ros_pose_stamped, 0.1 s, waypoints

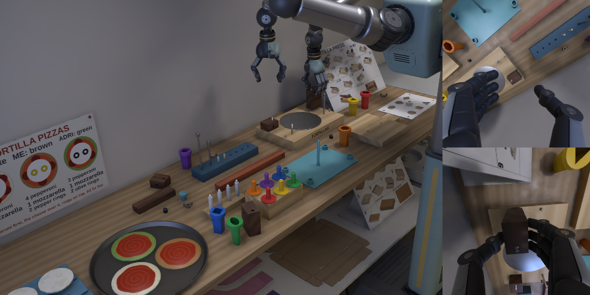R 526 11 140, -2 0 -100, -100 0 2, 34, tips 0 -27 144, 23 25 146, 0 25 147, -23 25 146. L 477 351 309, 0 -1 -100, 65 76 -1, 62, tips 0 41 144, 23 -39 146, 0 -39 147, -23 -39 147. Base. Camera -748 1620 949, 68 -56 -47, -66 -75 -8
right_pose: {position: {x: 0.5256, y: 0.0108, z: 0.1397}, orientation: {x: 0.709, y: -0.705, z: -0.007, w: 0.007}}
right_gripper: {position: 0.0340}
right_thumb: {thumb_x: 0.0000, thumb_y: -0.0267, thumb_z: 0.1442}
right_index: {index_x: 0.0230, index_y: 0.0252, index_z: 0.1462}
right_middle: {middle_x: 0.0000, middle_y: 0.0251, middle_z: 0.1466}
right_ring: {ring_x: -0.0230, ring_y: 0.0251, ring_z: 0.1463}
left_pose: {position: {x: 0.4766, y: 0.3510, z: 0.3089}, orientation: {x: 0.344, y: 0.939, z: -0.005, w: 0.002}}
left_gripper: {position: 0.0620}
left_thumb: {thumb_x: 0.0000, thumb_y: 0.0409, thumb_z: 0.1445}
left_index: {index_x: 0.0230, index_y: -0.0387, index_z: 0.1463}
left_middle: {middle_x: 0.0000, middle_y: -0.0388, middle_z: 0.1466}
left_ring: {ring_x: -0.0230, ring_y: -0.0386, ring_z: 0.1467}
base: {forward: 0.0000, left: 0.0000, turn_left: 0.000}

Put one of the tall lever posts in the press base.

right_pose: {position: {x: 0.5258, y: 0.0108, z: 0.1370}, orientation: {x: 0.709, y: -0.706, z: -0.008, w: 0.006}}
right_gripper: {position: 0.0194}
right_thumb: {thumb_x: 0.0000, thumb_y: -0.0026, thumb_z: 0.1352}
right_index: {index_x: 0.0230, index_y: 0.0118, index_z: 0.1424}
right_middle: {middle_x: 0.0000, middle_y: 0.0092, middle_z: 0.1416}
right_ring: {ring_x: -0.0230, ring_y: 0.0102, ring_z: 0.1423}
left_pose: {position: {x: 0.4768, y: 0.3521, z: 0.3087}, orientation: {x: 0.344, y: 0.939, z: -0.005, w: 0.001}}
left_gripper: {position: 0.0633}
left_thumb: {thumb_x: 0.0000, thumb_y: 0.0412, thumb_z: 0.1445}
left_index: {index_x: 0.0230, index_y: -0.0385, index_z: 0.1464}
left_middle: {middle_x: 0.0000, middle_y: -0.0387, middle_z: 0.1466}
left_ring: {ring_x: -0.0230, ring_y: -0.0390, ring_z: 0.1467}
base: {forward: 0.0003, left: -0.0003, turn_left: 0.000}
